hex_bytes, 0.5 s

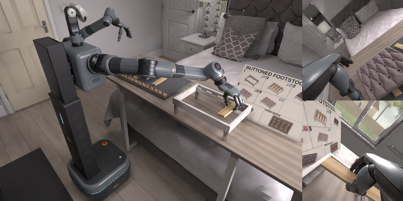R 426 621 857, 13 99 -10, 69 -17 -70, 34, tips 16 22 123, 26 72 125, 6 73 124, -15 73 121. L -222 471 1599, 0 100 0, -69 0 -72, 96, tips 17 13 122, 29 -106 123, 6 -107 125, -18 -107 121. Base. Camera 767, -1 56 83, 100 2 0

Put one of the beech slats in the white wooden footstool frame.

8097EF89180D803800CD8800800800800800800800800800800800800800800800800800800000800800800800800800800800800800800800800800800
